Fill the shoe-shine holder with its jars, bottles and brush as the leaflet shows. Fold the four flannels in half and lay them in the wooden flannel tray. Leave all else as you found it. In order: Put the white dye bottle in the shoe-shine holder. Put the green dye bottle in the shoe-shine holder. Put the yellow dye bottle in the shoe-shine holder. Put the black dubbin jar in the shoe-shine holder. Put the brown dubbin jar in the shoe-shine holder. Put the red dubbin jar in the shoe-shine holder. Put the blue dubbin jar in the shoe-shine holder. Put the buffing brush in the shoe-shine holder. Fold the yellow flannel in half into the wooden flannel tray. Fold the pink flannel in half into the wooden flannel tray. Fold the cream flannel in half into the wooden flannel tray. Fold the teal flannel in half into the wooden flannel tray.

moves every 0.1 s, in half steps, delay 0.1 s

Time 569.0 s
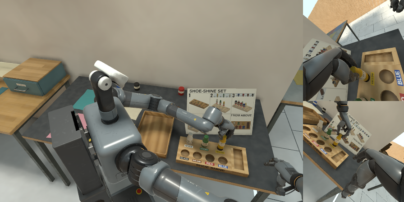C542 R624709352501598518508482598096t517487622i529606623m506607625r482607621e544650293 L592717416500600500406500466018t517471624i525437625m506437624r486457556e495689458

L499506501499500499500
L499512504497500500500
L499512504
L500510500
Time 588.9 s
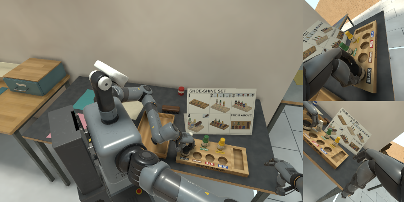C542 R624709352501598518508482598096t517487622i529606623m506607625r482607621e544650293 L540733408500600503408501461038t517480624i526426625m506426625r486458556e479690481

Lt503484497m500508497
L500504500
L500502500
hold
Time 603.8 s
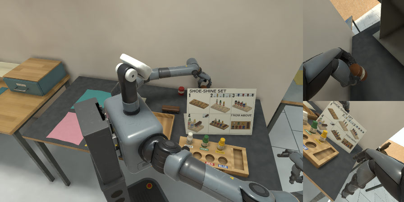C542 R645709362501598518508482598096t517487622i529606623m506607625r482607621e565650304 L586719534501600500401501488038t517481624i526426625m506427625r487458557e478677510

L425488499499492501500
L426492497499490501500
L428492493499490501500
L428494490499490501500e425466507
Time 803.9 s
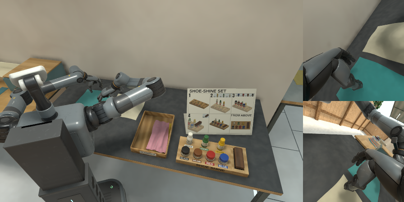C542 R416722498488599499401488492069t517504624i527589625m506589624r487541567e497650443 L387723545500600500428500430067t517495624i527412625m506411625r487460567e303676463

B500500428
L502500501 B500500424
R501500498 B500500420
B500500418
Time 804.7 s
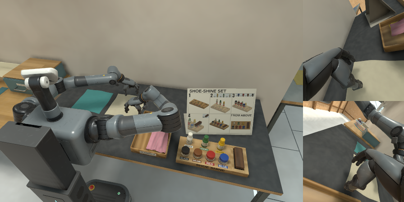C542 R463722471488599505408487537069t517504624i527589625m506589624r487541567e511650387 L457723526500600500405500469067t517495624i527412625m506411625r487460567e345676490

B500500432
B500500439
L498500500 B500500447
R498500502 B500500457
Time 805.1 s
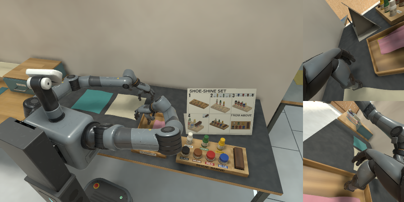C542 R478722454489599507417487555069t517504624i527589625m506589624r487541567e509650360 L484723508500600500401500489067t517495624i527412625m506411625r487460567e368676496

L496500503 B500500466
B500500476
B500500486
R498500502 L497500503
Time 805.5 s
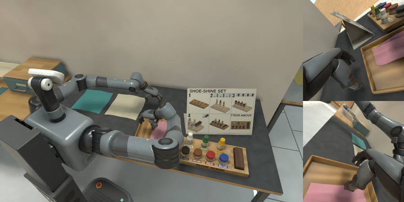C542 R484722445490599508423487562069t517504624i527589625m506589624r487541567e505650347 L495723499500600500400500498067t517495624i527412625m506411625r487460567e380676497

hold
hold
hold
hold
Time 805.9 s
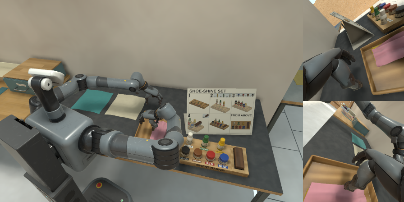C542 R484722445490599508423488562069t517504624i527589625m506589624r487541567e505650346 L495723499500600500400500499067t517495624i527412625m506411625r487460567e380676497

hold
E487497
E464491
E444485
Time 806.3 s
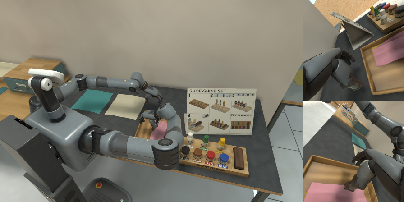C542 R484722445490599508423488562069t517504624i527589625m506589624r487541567e505650346 L494723499500600500400500499067t517495624i527412625m506411625r487460567e380676497

E441484
E458489
hold
hold
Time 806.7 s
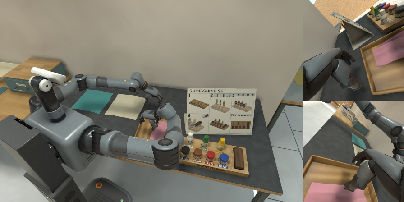C542 R484722445490599508423488562069t517504624i527589625m506589624r487541567e505650346 L495723499500600500400500499067t517495624i527412625m506411625r487460567e380676497

hold
hold
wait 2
R485500519500496500500 L487500514500502500500
R471500538499492498500i500501500m500501500 L473500530500506500500t500501500i500499500
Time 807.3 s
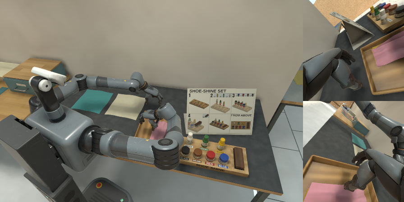C542 R484722445490599508423488562069t517504624i527589625m506589624r487541567e505650346 L495723499500600500400500499067t517495624i527412625m506411625r487460567e380676497

R458502557498490496500 L461502546500508500500
R447504567498488496500t500499500 L452504555499508498500i500499500m500499500
R444506569499486498500 L449506554499510498500
R443508567499486498500i500501500m500501500 L449508552500510500500t500501500i500499500
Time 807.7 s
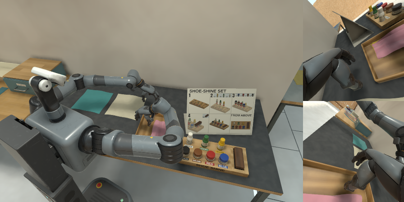C542 R476723455491599506418489557070t517504624i527590625m506590624r487541567e511657358 L487723507501600500400501504068t517496624i527411625m506411625r487460567e373677500

R445510563498488496500 L453506552500510500500
R444512561500488496500 L453508552500510500500t500501500i500499500m500499500
R443512560501486497500 L453510552500510500500t500501500e470500507
R442514558499486498500t500499500i500501500m500501500 L450514551500510500500t500501500i500499500e472502506
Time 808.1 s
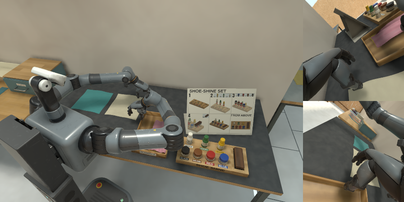C542 R464725470493600504413492548071t517503624i528591625m506591624r487541567e514665377 L476725519502600500401502511070t517496624i527410625m506410625r487460567e365679502

R446516556499486498500 L452512550500510500500e475504504
R445518554501488497500 L452516550500508500500t500501500i500499500m500499500e477506503
R444522552501490497500 L452522550500508500500e479506502
R443528551501490497500 L454528549498508501500i500499500
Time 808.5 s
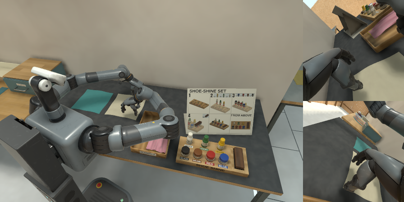C542 R452729482494600502408494539073t517502624i528591625m506592624r487541567e512669395 L466728530502600500402502518071t516497624i528409625m506409625r487460567e359679503

R445538550501492497500 L454538549498508501500
R447544546499492498500 L455544547500508500500
R451546540499492498500 L459546542500506500500
R455542535501494497500 L463544538500506500500t500501500m500499500
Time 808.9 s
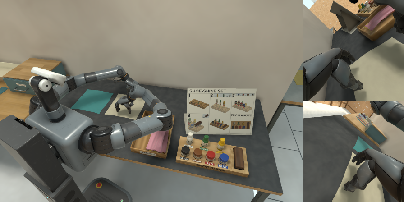C542 R440737492496600501406496533073t517502624i528591625m506592624r487541567e505675411 L455736540502600499403502525072t516497624i528409625m506409625r487460567e356683503

R467534527502494499500 L472536528500506500500
R475524518502496499500 L481526519
R489512508 L491514509
R496502502
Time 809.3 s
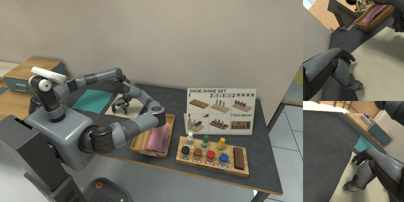C542 R432745499497600500404497528073t517502624i528591625m506592624r487541567e498679420 L449744547502600499404502528074t516498624i528409625m506408625r487460567e357686502

hold
hold
R500500500
hold
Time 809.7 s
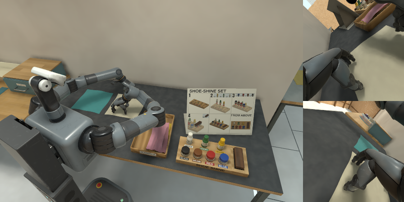C542 R432745499497600501404497529073t517502624i528591625m506592624r487541567e498679420 L449745547502600499404502528074t516498624i528409625m506408625r487460567e357686502

R501504502 L501504502
R501510506 L505510504
R501514506 L506514503
R500514504 L504514503
R501512502 L500512500
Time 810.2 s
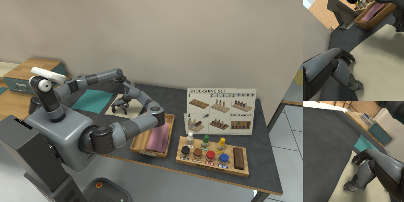C542 R432747500497600501404497529073t517502624i528591625m506592624r487541567e497681421 L450747548502600499404502528074t516498624i528409625m506408625r487460567e359687502

R500508500 L499508498
R499506498 L499506498
Lt501500500
L500504500
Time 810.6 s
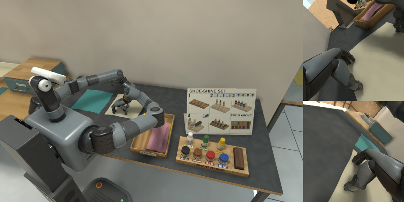C542 R432749500497600501404497529073t517502624i528591625m506592624r487541567e497682421 L450748548502600499404502528074t516498624i528409625m506408625r487460567e360688501

hold
Lt502500500
R500502500m500499500 L500504500500502500500t501500500
R498502501500504500500t501507500i500497500m500496500r500500499 L504504498500504500500t501489500i500505500m500506499r500500498
R496504502500506500500t500501500i500499500m500498500r500499500 L505504497499506498500t501477500i499511501m500512499r500500497
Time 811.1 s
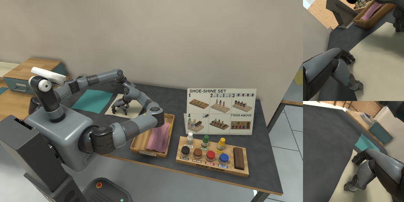C542 R432749500497600501404497529073t516502624i528591625m506591624r487541567e497681421 L450748548502600500404502529074t517499624i528409625m506408625r487460567e360688501

R494502501499506503500t500504500i500496500m500497500 L505504497499508498500t502464497i499517500m500517498
R494502501499506503500t501505500i500496500m500496500 L507504496499508498500t502464495i499516499m500515498r500500497
R495502503501508502500t501505500 L511506494499508498500t502470493i499515497m500513497r500500497
R496502505500508500500i500496500m500495500 L510504497499506498500t501487496i500507498m500507499r500500498
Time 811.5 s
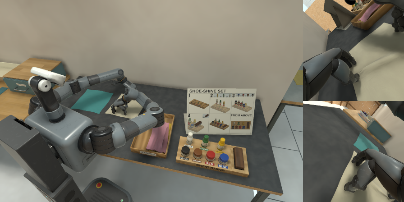C542 R430749500497600501406497533069t516502623i527587625m506587624r487540567e497681421 L450748547502600499406502534025t518468621i526426625m506426623r487460563e363687501

R493502504500508500500t501501500i500496500m500496500 L506502499500506500500t499508502i500498500m500498501r500500501
R490502503501506502500i500496500m500495500 L504500498500506500500t498521505i501493501m500493503r500500504
R492502502501506502500i500495500 L504500498500508500500t498525504i501490501m500490502r500500505
R495502503501508502500i500495500m500495500 L504502498500508500500t499517502i501494501m500496501r500500503
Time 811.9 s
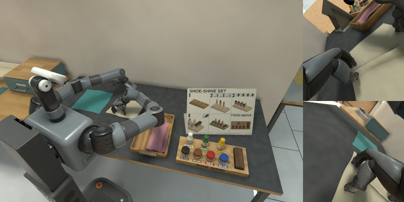C542 R429749501497600501408497538065t516500623i527582625m506582624r487540567e497680422 L452748547502600499408502539029t517471622i526426624m506425624r487460565e366687500

R495502503501508502500t501508501i500498500m500498500 L504504498500506500500t499514501
R493502504500508500500t502522500i499493499m500492498r500501498e498490505 L504504500500506500500t500509501i500503500m500503500
R493502504500506500500t503535497i499487498m500487497r500500497 L503504501500506500500t500507501
R493502504501506502500t503538495i499485497m500485496 L503504501500508500500t499499501i500505500m500504501
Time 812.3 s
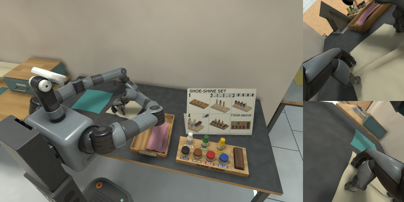C542 R429749501498600502410497544052t516507624i526576624m506576624r487540566e497679422 L454748546502600499410502544042t518482623i526423625m506424624r487460567e370686499

R494504506501508502500t503533493i499484497m500485497r500500497 L502504499500508500500t500494500i500502500m500501500
R494502506501508502500t502522493i499485497m500486497r500500497 L504506500500506500500t500481496i499507499m500507498r500500498
R494500506500506500500t501509497m500490499r500500497 L505506497500506500500t502469491i499513497m500513496r500500497
R496500505500508500500t500498501i500495500m500495501r500500497 L507504496500508500500t502467490i499515497m500514496
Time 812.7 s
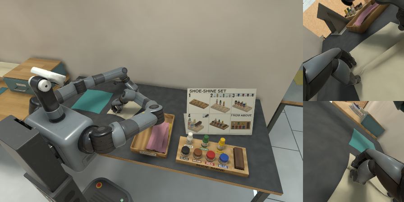C542 R427749502497600502412496548000t518543618i525559622m506558620r487540562e497678422 L454748546502600499412502548029t518474623i526429624m506429623r487460566e373685498

R499500503500508500500t499494503i500497501m500499502r500500497 L510500497500508500500t502478492i499512497m500512497r500500497
R498498501500506500500t499493503m500500502 L507500496499506498500t500490497i499509498m500508498r500500497
Rt499493503i500499501m500500502r500501498 Lt499500501i500505499m500503500
Ri500499501 Lt499506504i500502500m500499502r500500497
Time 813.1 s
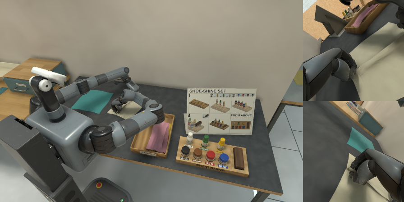C542 R426749503497600502415497552002t518537621i524556623m506555622r487540559e497677423 L456749545502600499415502552000t519449615i525441622m506443620r487460562e379684496

R498500501t500496502i500500501r500502500 L496500502t499509505i500500501m500497503
Rt500492502i501510501m500511501r500499508 Lt499510505i500499502r500500497
Rt500491502i501512501m500512501 Lt499509504i500498502m500498502r500499497
Rt499490502m500511501 Lr500499499
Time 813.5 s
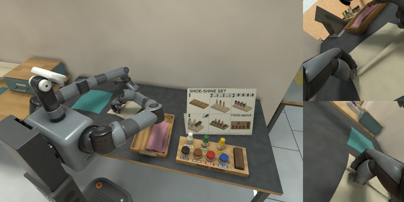C542 R426749503497600502415497552011t517532623i525560624m506560624r487540562e497677423 L455749545502600499415503552000t518457620i525441623m506440623r487460559e379684496

Rt499491501r500500503 Lt499505502r500499500
Rt499492501 Lr500500502
Lt499504502r500500503
Rt500494501 Lm500499501r500500503
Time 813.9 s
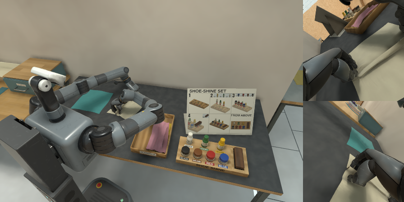C542 R426749503497600502415497552025t517526623i525568625m506568624r487540567e497676423 L455748545502600499415503552005t517461622i525440624m506440624r487459559e379684496

Lr500500503
Lr500501503
Lr500501503
Rt500504500i500495500m500495500 L500498500
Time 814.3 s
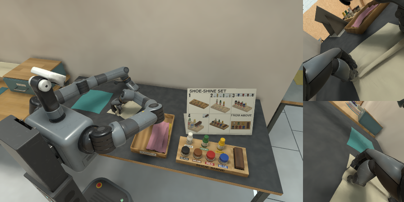C542 R426749503497600502415497552026t517525624i525568625m506568624r487540567e497676423 L455748545502600499415503552006t517462623i525439624m506439624r487459563e379684496

R500504500t500505500 L500490500
R498504501t500505500i500495500 L500480500500498500500t500503500i500499500r500500501
R496504502t500506500i499495500m500495500 L500472500500496500500t500507500i500496500m500496500r500500502
R495504503t500502499i500495500m500495500 L491470500499494498500m500497500r500500502
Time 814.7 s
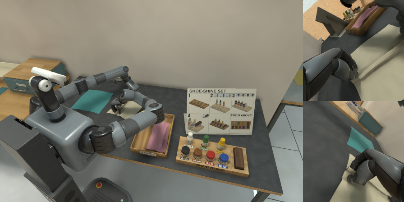C542 R426748503497600502415497552020t517527624i525563625m506563624r487540567e496676423 L455745545502600499414502551010t517465623i525439624m506439624r487460564e376684497

Rt500502499i499495500m500495500 L477474499499492498500t500512500i501491500m500491500r500500502e435498523
Ri499494500m500495500 L463482495499490498500t500512500i501490500m500490500e420502524
Ri499494500m500495500 L461490491497492499500m500491500e429504515
Ri499494500m500495500 L469494494496494497500e450504508
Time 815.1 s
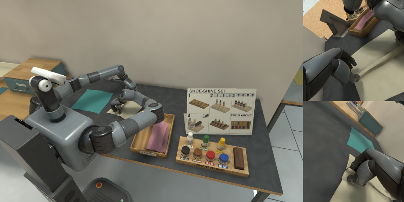C542 R426749503498600502415497552015t517525624i524556625m506557625r487540567e496676423 L450740544503600499411503546032t517477623i526429624m506429624r487460567e364684502

Rt500503500i499494499m500495500 L487498498
Ri499494499m500495500 L497502499
Rm500495500
Rt501508499m500498499
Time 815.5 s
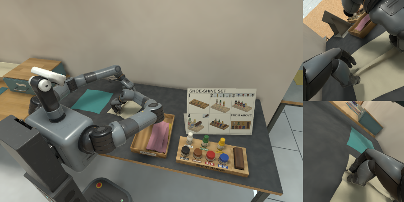C542 R426748503498600502415497552008t517526624i524550625m506551625r487540567e496676424 L447740543504600498410505544038t517480623i526427624m506426624r487460567e357685503

Rt502521495i499492497m500493496r500500498
Rt503533488i499486493m500488492r500500497
Rt504533486i499484492m500486492
R498502501r500500497
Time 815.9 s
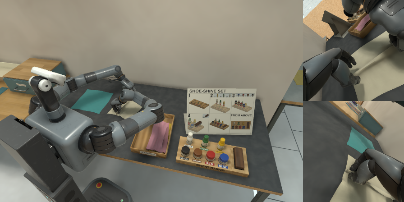C542 R426749503498600502415497552000t517534623i524548624m506545622r487540565e496676424 L447740543504600498410505544038t517480623i526427624m506426624r487460567e357685503

Rr500500497
Rt503530487
Rr500500497
hold
R498498501t502522492i499491496m500497497r500501500
R498496501t500505498i501507500m500511501r500500504
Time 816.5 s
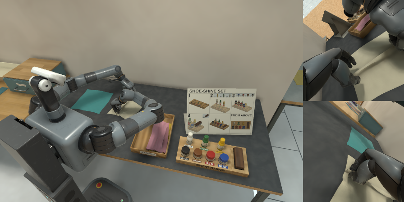C542 R425749503497600502415497552000t517534623i524548624m506544622r487540560e496676424 L447740543504600498410505544038t517480623i526427624m506426624r487460567e357685503

Rt499494501i501513500m500517502r500500506
R500496500t499490501i502517501m500520502r500500506 Lt500498500i500501500m500503500
R502490499t499488502i502517500m500516502r500500503 L495498498t500496500m500502500
R502480499t500494500i501509500m500508501 L488498495t501488499i500504500m500505499r500500498
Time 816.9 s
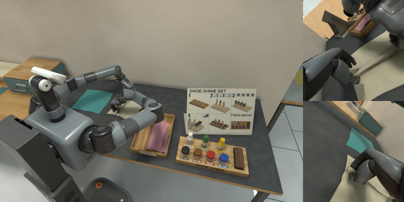C542 R425748504497600502415497552011t517532623i525559624m506559624r487540565e496676424 L447740544504600498410505544037t517480623i526427624m506426624r487460567e357685503

R500462500t500499500i500502500 L478498489498498496500t500497500m500504500r500501500
R504450500i500499500 L468498483497496495500t500497500m500504500r500500501
R539464497501498502500 L460498480496496493500i500503501r500500501
R577486495502496504500 L458500477496498493500t500494499i500502500m500502499r500499500
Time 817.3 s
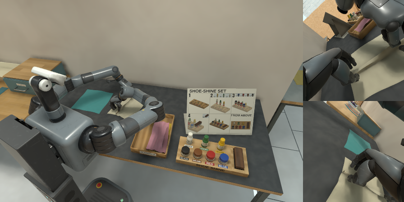C542 R426741504497600502415497552025t517526624i525568625m506568625r487540567e497672423 L443739541506600497410507543027t517474623i526430624m506431624r487460566e349686503

R588504494503496505500 L462502475497498495500t501483495i499508498m500507497r500500497
R581510495504498507500 L465502478497496495500t500499500i500502500m500501500r500500499
R566510497503498505500 L468504483497496495500t501495499i500505499m500504499r500500499
R550506496502496504500 L475506486496498493500t499510503i500497501m500497502r500500502
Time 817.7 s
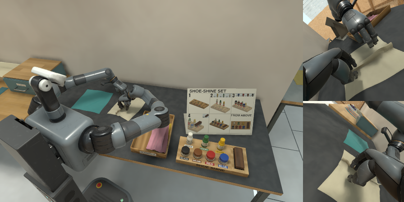C542 R442740503493600504414492550024t517527624i525567625m506568625r487540567e503676414 L435740537511599496409512540011t518463621i525436623m506436622r487460565e336687502

R535502497502496504500 L482508492496498493500e478502496
R522506499503498505500 L489512497497498495500
R512526501 L496524497
R504546500 L499538498
